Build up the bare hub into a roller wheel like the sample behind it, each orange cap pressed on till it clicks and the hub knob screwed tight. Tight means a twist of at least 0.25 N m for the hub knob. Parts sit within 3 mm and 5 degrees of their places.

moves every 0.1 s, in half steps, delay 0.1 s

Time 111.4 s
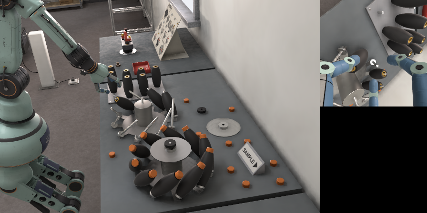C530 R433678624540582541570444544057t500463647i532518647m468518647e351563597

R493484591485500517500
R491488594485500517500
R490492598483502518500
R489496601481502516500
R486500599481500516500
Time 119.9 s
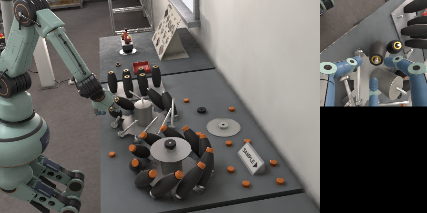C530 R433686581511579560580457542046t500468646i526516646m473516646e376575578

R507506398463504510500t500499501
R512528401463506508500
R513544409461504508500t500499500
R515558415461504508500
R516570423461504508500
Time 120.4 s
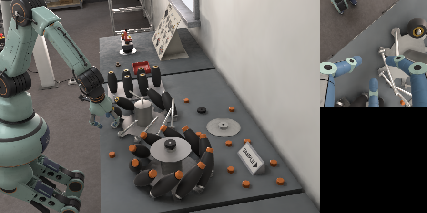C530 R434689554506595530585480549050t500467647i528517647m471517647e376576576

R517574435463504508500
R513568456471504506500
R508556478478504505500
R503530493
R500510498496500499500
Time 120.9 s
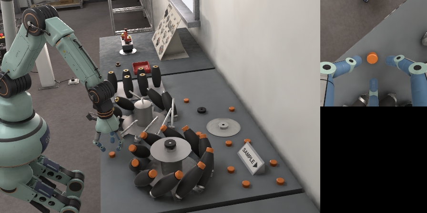C530 R438707538500600502587499549051t500466646i528517647m471517647e386584572

hold
hold
R497516505
R495528505
R497532503
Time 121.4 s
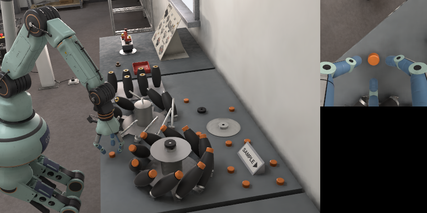C530 R437709538500600500587500549051t500466646i528517647m471517647e387584572

R498530502498500500500
R500518502
R500506500
hold
hold
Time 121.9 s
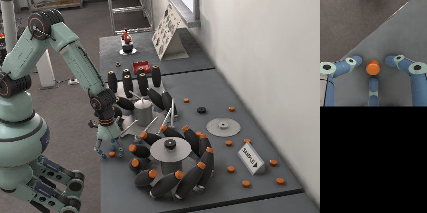C530 R437715538500600499587500549051t500466646i528517647m471517647e390587571

Rt500505500i495496500m506497500
Rt500511500i489493500m511494500
Rt500511501m511494500
Rt500511500i490495499m510494499
Rt500505500
Rt500502499i498499499m502499499
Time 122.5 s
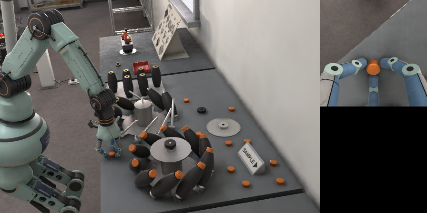C530 R437715538500600499587500549027t500478647i518510647m482511647e390587571

Rt500507497i491494496m509495496
Rt500513494i484490491m517490491
R500498500t500516492i480488488m520488488
R500480502502500500500i481490489
R499458504505502497500t500514493m517490489
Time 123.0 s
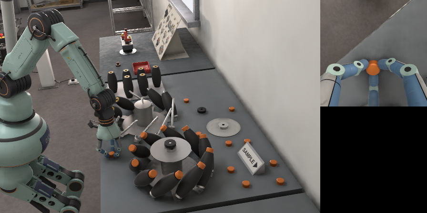C530 R437715538500600499587500549020t500481646i516508646m485509646e390587571

R494440520512502489500i482491490m517490490
R490434539519502482500m517489490
R488436558524504479500t500514493i481490489
R487442572524504479500
R486450579524504479500
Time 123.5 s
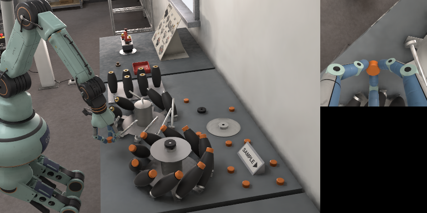C530 R435700547512598512587483546020t500481646i515508646m485509646e378577576

R483454585524502479500
R484460587523502481500
R486464589523502481500
R487468593523502481500
R485472595523502481500
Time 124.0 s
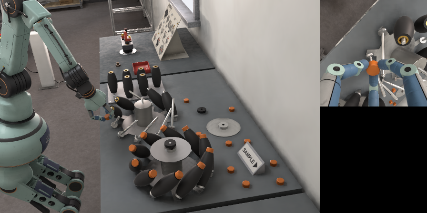C530 R432687571531590531583458537020t500481646i515508646m485509646e364568586

R488478597521504481500
R492484596519502484500
R497496593519502486500
R503506583517502486500
R509516561512500489500
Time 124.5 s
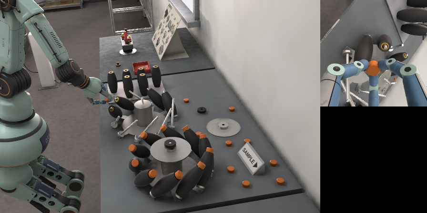C530 R430682597546576545575439526020t500481646i515509646m485509646e356564593

R512522538509500492500
R510516518
hold
hold
hold
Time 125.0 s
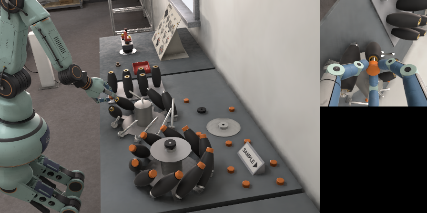C530 R432685607551571550572434521020t500481646i515509646m485509646e361566592

R507508505500498502500
R514516509503496503500
R517520511503496503500
R515520513
R513520514
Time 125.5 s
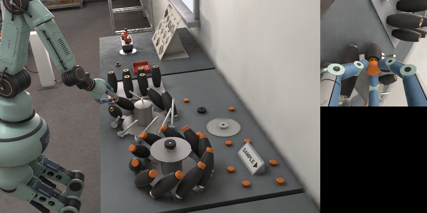C530 R434688609548571552572435522020t500481646i515509646m485509646e365568591

R513518512
R508510507m517488490
Rt500515493i481489488m516488490
R498502500i479488487m517487489
R493496497t500516492m518487489
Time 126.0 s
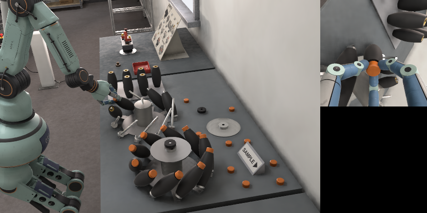C530 R436691610549571552572434522019t500482645i515509645m486508645e369569591

R493496495
Ri480488487
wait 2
R495496497t500508497i490494495m510493495
Rt500499500i499500500m501500500
R495496495t500498500i502501500m498501500
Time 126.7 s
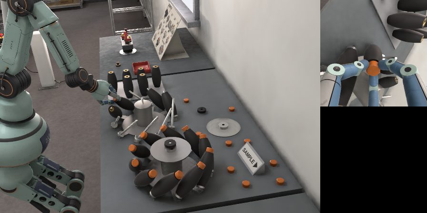C530 R436690610548571552572435522020t500481646i515509645m484509646e368569591

R495494495t500496500i503502500m497502500
R488484490498498500500t500489500i509505499m491505499
R481472488496494501500t500485501i517509500m484509500
R475454497492486502500t500487500i514507500m487507500
R472442512486478501500t500493500i508504500
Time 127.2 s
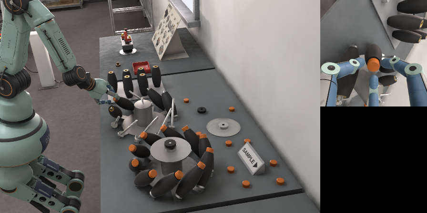C530 R433687608547572552572435525041t500470646i524514646m476514646e363567592

R475438536480474502500i502501500
R483442557480472504500
R495452573480470502500
R505464581480472502500
R511470590480470504500
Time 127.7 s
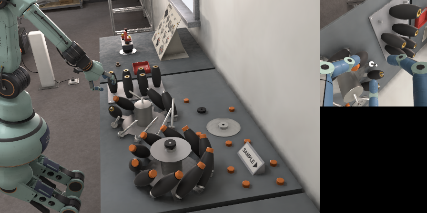C530 R427672619534581548564443551057t500464646i532518646m468518646e344561597

R515476591482470504500
R517478590482472504500
R515476591482474502500
R509478572488480501500
R505482550492484502500
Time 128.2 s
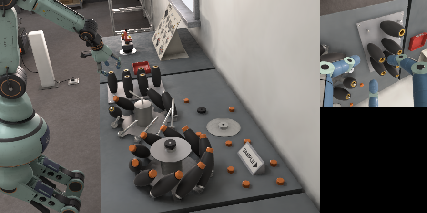C530 R431665644520590539548457576057t500464646i532518646m468518646e348562598

R501490526
R500498508500498500500
hold
hold
R500496500
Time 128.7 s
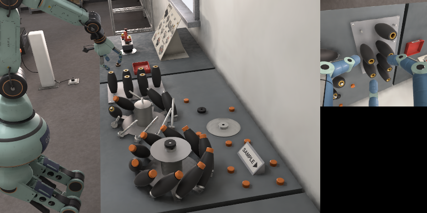C530 R431662651517592536543460581057t500464646i532518646m468518646e351563599

R502484500e500484500
R502468500e502466502
R504454499e500456500
R502446500e496456499
R500448500e496454499
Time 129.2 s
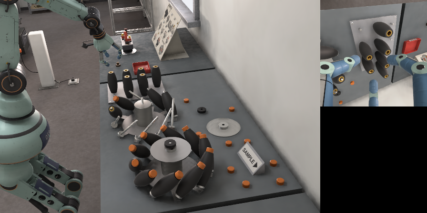C530 R431655651517592537543460581057t500464646i532518646m468518646e350557599

R500454500e500454502
R502458500500500500500e502454502
R502460500e502452502
R502464500e505454503
R500466500e505454503
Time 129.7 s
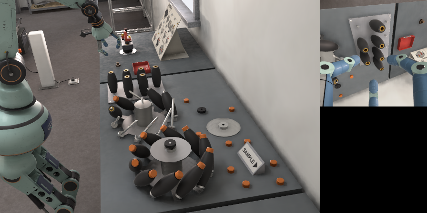C530 R432642651517591537543460581057t500464646i532518646m468518646e350544599

R498478500e509456506
R496494501e509472504
hold
hold
R494496499500500500500
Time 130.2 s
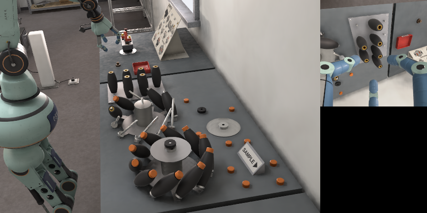C530 R432638651517592537543460581057t500464646i532518646m468518646e352535600

R498494498
hold
B501498500
B502494500
B504488500
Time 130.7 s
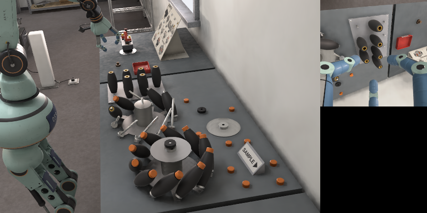C530 R431638651517592536543460581057t500464646i532518646m468518646e352536600

B506483500
B507479500
B509474500
B510471500
B511468500
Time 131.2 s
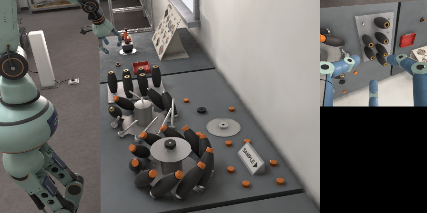C530 R435637641517592536543460581057t500464646i532518646m468518646e356536590

B511467500
B512465500
B513463501
B513463501
B512465500
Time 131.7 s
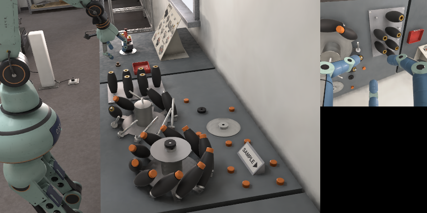C530 R443637623517592536543460581057t500464646i532518646m468518646e363536572

B511467500
B510469500
B509472500
B508476500
B507479500
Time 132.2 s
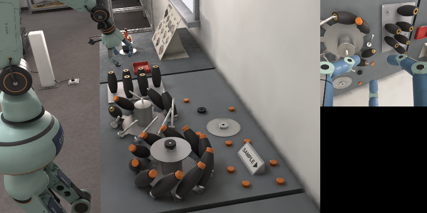C530 R450637605517592537543460581057t500464646i532518646m468518646e371536555

B506484500
B504490500
B502495500
hold
hold
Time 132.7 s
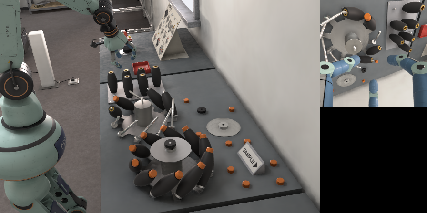C530 R454637598517592537543460581057t500464646i532518646m468518646e374536547

hold
hold
R500502502
R497512517498492500500m501500500
R497524533494484499500
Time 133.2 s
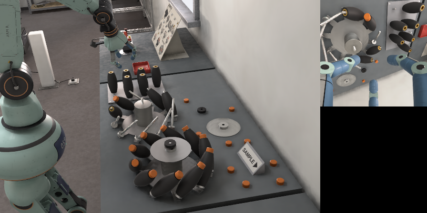C530 R453638599517592537543460581057t500464646i532518646m468518646e374536548

R497534552491476498500
R493542565489470498500
R494542569487468499500
R494542569487466499500
R494540569489466498500
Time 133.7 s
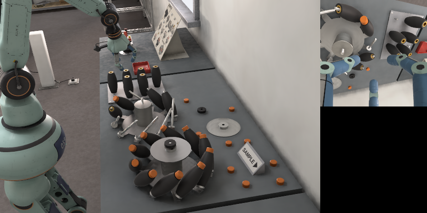C530 R452646611511594532525466591057t500464646i532518646m468518646e385539556

R492540569489466498500
R492538567487466497500
R493536565489466496500
R494536567489466498500
R494538567487466499500
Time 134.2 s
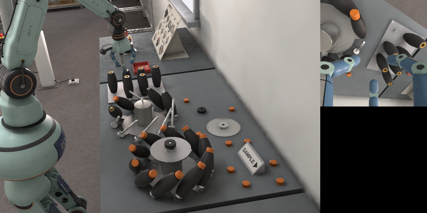C530 R450658631503598521490479597057t500464646i532518646m469518646e396546570

R495536564489466498500
R495536562489466498500
R494538560489466498500
R494538557489468498500
R495540554489468496500
